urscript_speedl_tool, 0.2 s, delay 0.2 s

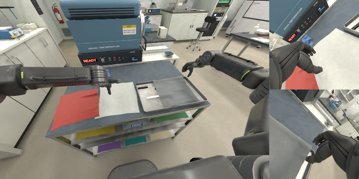R 389 407 560, 0 100 0, -20 0 98, 50, tips 13 8 105, 18 71 105, 4 71 105, -10 71 102, -23 73 92. L -152 395 381, 0 100 0, 20 0 -98, 50, tips 13 -8 105, 18 -71 105, 4 -71 105, -10 -71 102, -23 -73 92. Base. Camera 504, 0 72 69, 100 0 0

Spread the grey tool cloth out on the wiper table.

speedl(in_tool([0.030, -0.010, -0.002, 0.00, 0.00, 0.00]), a=5) # right
rq_move(95) # right
set_thumb([0.000, 0.000, 0.000]) # right
set_index([0.000, 0.000, 0.000]) # right
set_middle([0.000, 0.000, 0.000]) # right
set_ring([0.000, 0.000, 0.000]) # right
set_little([0.000, 0.000, 0.000]) # right
speedl(in_tool([0.000, 0.000, 0.000, 0.00, 0.00, 0.00]), a=5) # left
rq_move(97) # left
set_thumb([0.000, 0.000, 0.000]) # left
set_index([0.000, 0.000, 0.000]) # left
set_middle([0.000, 0.000, 0.000]) # left
set_ring([0.000, 0.000, 0.000]) # left
set_little([0.000, 0.000, 0.000]) # left
set_base([0.012, -0.033, 0.01])
